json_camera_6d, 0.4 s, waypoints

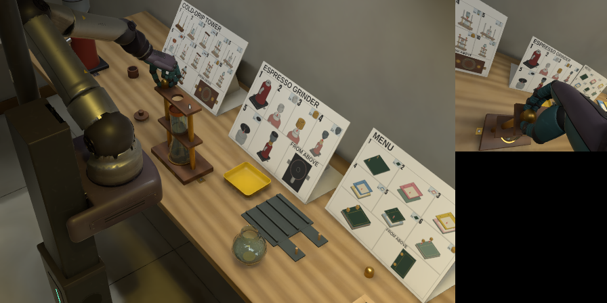R -197 -220 1919, 0 75 66, 98 -13 14, 18, tips 16 27 124, 24 59 125, 7 61 125, -10 43 56, -22 42 51. Base. Camera 1377, 0 -76 -65
{"arm": {"position": [-0.197, -0.220, 1.919], "rotation": [-0.193, -0.649, 0.736, 0.981, -0.129, 0.144], "gripper": 0.018, "thumb": [0.016, 0.027, 0.124], "index": [0.024, 0.059, 0.125], "middle": [0.007, 0.061, 0.125], "ring": [-0.010, 0.043, 0.056], "little": [-0.022, 0.042, 0.051]}, "base": [0.000, 0.000, 0.000]}

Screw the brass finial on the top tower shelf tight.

{"arm": {"position": [-0.198, -0.218, 1.917], "rotation": [0.701, -0.470, 0.536, 0.713, 0.460, -0.530], "gripper": 0.003, "thumb": [0.017, 0.044, 0.119], "index": [0.023, 0.051, 0.123], "middle": [0.006, 0.053, 0.122], "ring": [-0.010, 0.042, 0.056], "little": [-0.021, 0.041, 0.051]}, "base": [0.000, 0.000, 0.000]}
